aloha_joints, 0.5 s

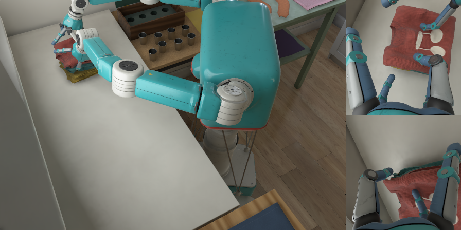R joints 89 33 -74 38 88 -65 -128, 727 -229 885, 40 11 -91, -81 50 -30, 60, tips 0 -37 123, 96 0 109, 0 37 123, -96 0 108. L joints 100 13 -87 50 -88 48 -25, 641 -89 900, 44 -37 -82, -1 -91 41, 60, tips 0 36 123, 97 0 108, 0 -37 123, -95 0 110. Torso joints 352. Base. Camera 176 875 1799, 4 -61 -79, -100 -8 1
[1.750, 0.232, -1.524, 0.878, -1.536, 0.840, -0.429, 0.47, 0.000, 0.036, 0.123, 0.097, 0.000, 0.108, 0.000, -0.037, 0.123, -0.095, 0.000, 0.110, 1.548, 0.582, -1.287, 0.667, 1.531, -1.129, -2.237, 0.48, 0.000, -0.037, 0.123, 0.096, 0.000, 0.109, 0.000, 0.037, 0.123, -0.096, 0.000, 0.108, 0.352, 0.000, 0.000, 0.000]

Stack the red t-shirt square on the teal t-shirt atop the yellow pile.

[1.802, 0.301, -1.509, 0.977, -1.501, 0.929, -0.398, 0.47, 0.000, 0.037, 0.123, 0.096, 0.000, 0.109, 0.000, -0.037, 0.123, -0.097, 0.000, 0.109, 1.587, 0.635, -1.276, 0.735, 1.526, -1.196, -2.165, 0.48, 0.000, -0.037, 0.123, 0.096, 0.000, 0.109, 0.000, 0.037, 0.123, -0.097, 0.000, 0.108, 0.352, 0.000, 0.000, 0.000]
